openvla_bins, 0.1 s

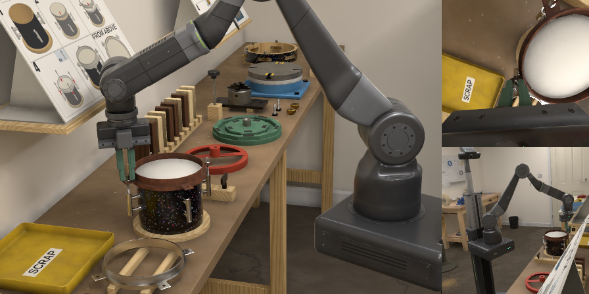R -208 60 1626, 3 93 36, 98 -9 15, 10. Base. Camera 1618, -3 -93 -36

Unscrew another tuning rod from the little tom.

128 128 128 129 159 140 24 128 128 128
